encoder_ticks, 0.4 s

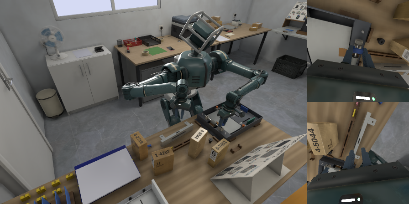R joints 107 84 -87 135 -75 102 -74, 293 -314 989, 0 0 -100, -80 -60 0, 22. L joints 90 13 -95 98 90 -78 -94, 403 -42 877, 0 -12 -99, 2 -99 12, 28. Torso joints 337. Base. Camera 879 -807 1673, -70 38 -61, 49 87 -2
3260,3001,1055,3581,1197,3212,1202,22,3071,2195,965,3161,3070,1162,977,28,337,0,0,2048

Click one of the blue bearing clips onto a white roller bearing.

3260,3001,1055,3581,1197,3212,1203,22,3053,2218,966,3179,3056,1190,971,1,337,0,0,2048
